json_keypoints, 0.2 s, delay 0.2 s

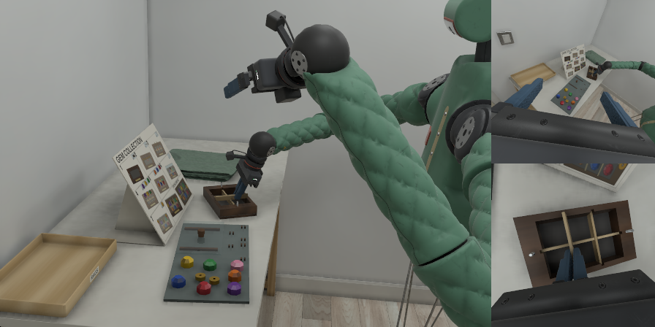R 705 -330 50, 39 -11 -92, 41 -87 27, 4. L 572 468 567, 50 -76 -41, -83 -56 2, 110. Base. Camera 477 1512 758, 10 -95 -30, -99 -12 3
{"right": {"points": [658.8, -317.4, 160.1, 700.2, -319.8, 46.9, 710.0, -340.6, 53.4]}, "left": {"points": [512.0, 559.0, 617.1, 518.3, 431.4, 569.0, 626.0, 504.2, 565.8]}, "base": [0.0, 0.0, 0.000]}

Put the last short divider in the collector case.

{"right": {"points": [669.1, -338.3, 160.3, 702.7, -323.8, 45.6, 711.2, -341.8, 47.5]}, "left": {"points": [511.7, 558.9, 617.3, 518.0, 431.3, 569.2, 625.7, 504.1, 566.1]}, "base": [0.1, 0.0, 0.000]}
